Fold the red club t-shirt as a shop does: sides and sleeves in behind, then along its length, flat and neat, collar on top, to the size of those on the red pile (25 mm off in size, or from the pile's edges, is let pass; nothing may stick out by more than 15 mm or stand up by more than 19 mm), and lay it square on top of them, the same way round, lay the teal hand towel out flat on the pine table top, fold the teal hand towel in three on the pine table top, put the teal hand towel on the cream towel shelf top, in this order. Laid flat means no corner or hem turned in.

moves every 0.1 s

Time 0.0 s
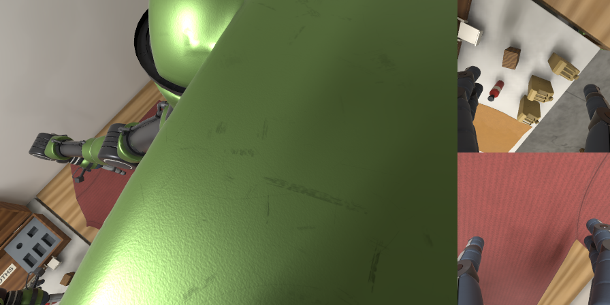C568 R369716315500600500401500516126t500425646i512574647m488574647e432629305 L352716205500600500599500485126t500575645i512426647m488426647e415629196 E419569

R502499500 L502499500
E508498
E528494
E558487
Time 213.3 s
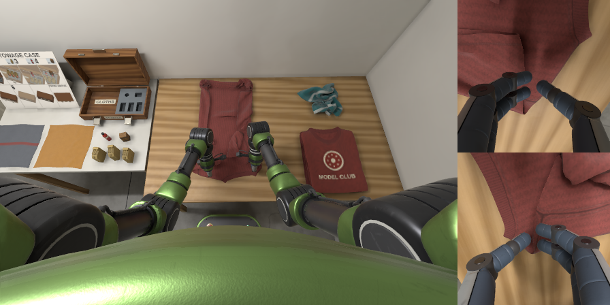C568 R529743336500600506498494600006t500488645i512511646m488511646e549653273 L476743329500600507517507402006t500512645i512489647m488489647e450655265 E500568

R500521489493500500500 L502522486493498500500
R500519493 L500520491
R500515496 L500516495
R500509498 L500510497
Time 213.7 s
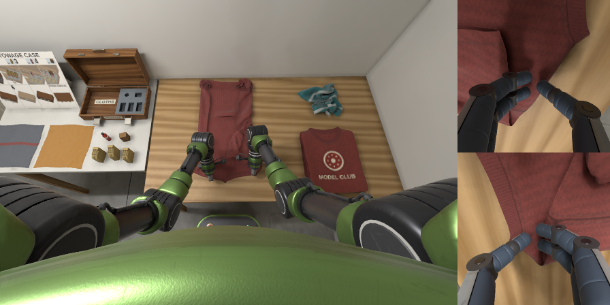C568 R529751333500600500498500600006t500488645i512511646m488511646e548652277 L476751325500600501519501402006t500512645i512489647m488489647e451654269 E500568

R500504499
hold
hold
hold
R500502499 L500502501
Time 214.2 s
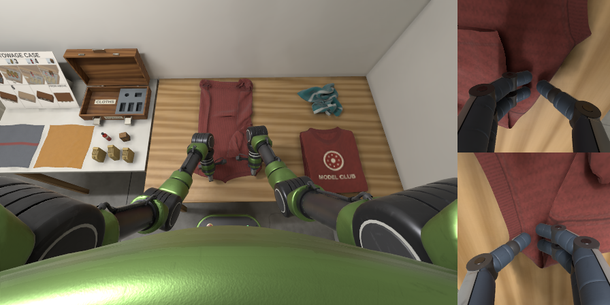C568 R529752333500600500498500600006t500488645i512511646m488511646e548652278 L476752325500600501519501402006t500512645i512489647m488489647e451654269 E500568

R500505499 L500505502
R500506499 L500506503
R500505499 L500505502499500500500
hold
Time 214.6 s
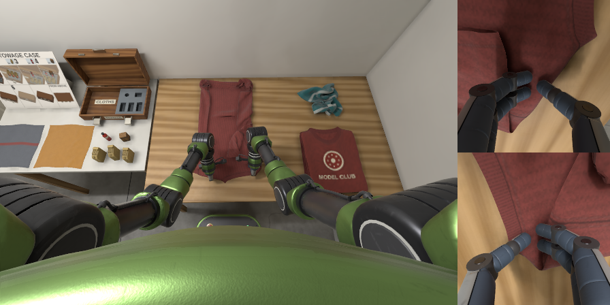C568 R529754333500600500498500600006t500488645i512511646m488511646e547651280 L476754326500600500519500402005t500512645i512490646m488490646e452653272 E500568

Li500499500m500499500
R499502498 L499502498m500498500
R499502496500501500500t500499501i500500501m500500501 L498502497500501500500
R497502492 L497501495500502500500i500498501m500498501
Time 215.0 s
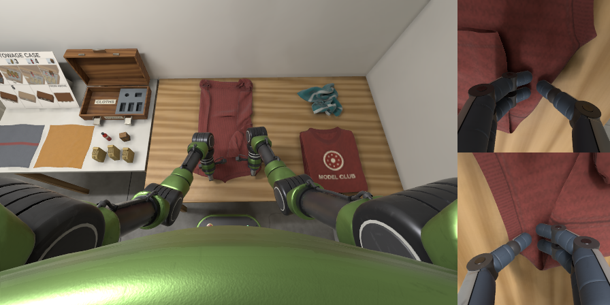C568 R529754333500600500499500600006t500489645i512511646m488512647e547651280 L476754326500600500518500402006t500512645i512489646m488489646e452653273 E500568

R496502488500502500500 L495501493500502500500
R494502483500503500500 L493501490500503500500m500498501
R493502480500504500500t500498501 L491501488500504500500
R491502477499504500500 L490501486500504500500t500501501
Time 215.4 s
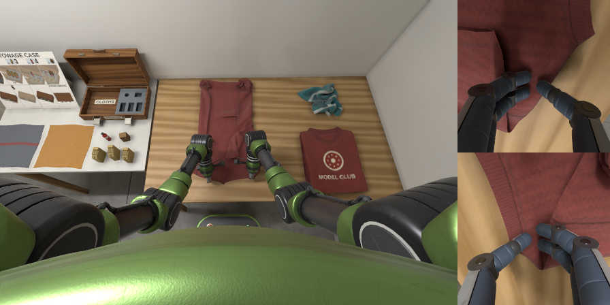C568 R527753328500600501503499600006t500489645i512511647m488512647e548653275 L474754323500600500514500401007t500512645i512488647m488488646e451654270 E500568

R491502475499505500500t500497501 L489501484500504500500
R491502473499505500500 L489502484500505500500
R490502472500506501500m500499500 L488502483500506501500
R490502472500505501500 L488502483500506501500m500500501
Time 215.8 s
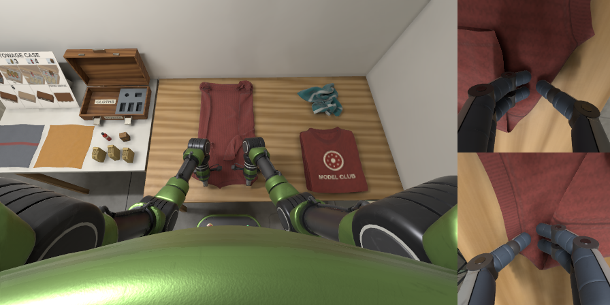C568 R523753320500600501509499600007t500488645i512512647m488512647e549655267 L471754319500600501508501400006t500512645i512488647m488488647e449655264 E500568

R490502472500505500500 L488502482500505501500
R490502473499505500500m500499499 L489502483499505500500
R490502474499505500500 L489502484499505500500
R491503476499505500500i500500499 L490502486499505500500t500502501
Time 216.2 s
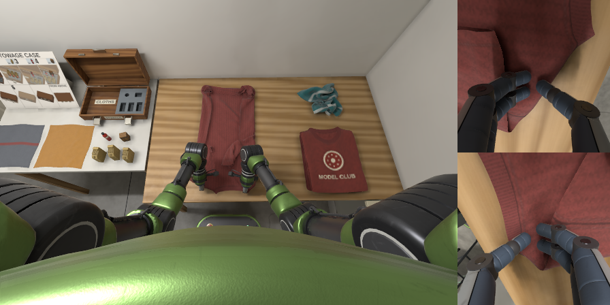C568 R520753311500600500515500599006t500488645i512512647m488511646e551656260 L467753314500600500502500400006t500512646i512488647m488489647e447656259 E500568

R492502479500504500500 L491502487500504500500
R494502482500503500500 L493502488500503500500i500501500
R495502485500503500500i500499500 L494502490500502501500t500502500
R497502489 L495502492m500499500
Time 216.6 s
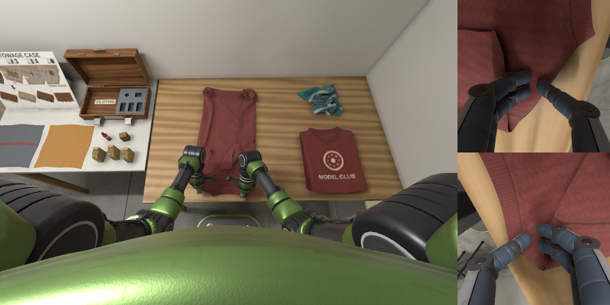C568 R517753306500600500519500598006t500489645i512512646m488511646e553656255 L465754311500600501499501400006t500512645i512489647m488489647e446656255 E500568

Lm500499500
Rt500496501 L498501497t500502501m500499500
R500500497t500496502m500500501 L499500498
R501496498501501500500 L499496498501499500500
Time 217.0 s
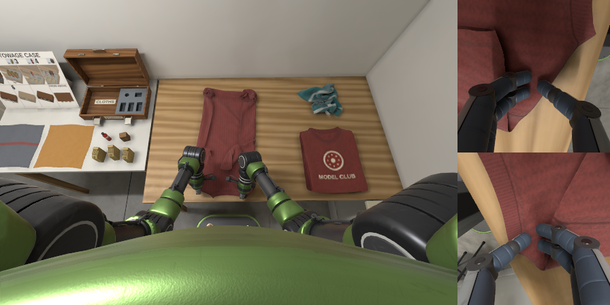C568 R517753305500600500519500598007t500487646i512511646m488511647e553656254 L464753310500600500498500400007t500513646i512489647m488489647e446656254 E500568

R502492498502502500500 L498491499502497500500
R503487499503502500500 L498486499503495500500t500501500m500500501
R504483500504503500500t500501499 L498483500504494500500t500499500m500501500
R505482502505503501500t500502499 L498482501505493499500m500501500
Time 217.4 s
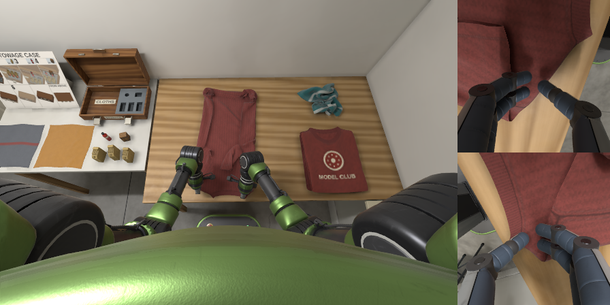C568 R518749305500600504522496597008t500486646i512511646m488511647e555656250 L464749311500600504504504400008t500514646i512489647m488488647e445656250 E500568

R506484502505504501500t500502499 L497484501505493499500
R509486504504504500500m500500499 L495486502504492499500
R512488505504505500500 L493488503504491500500
R516489507504506500500 L489488505504490499500
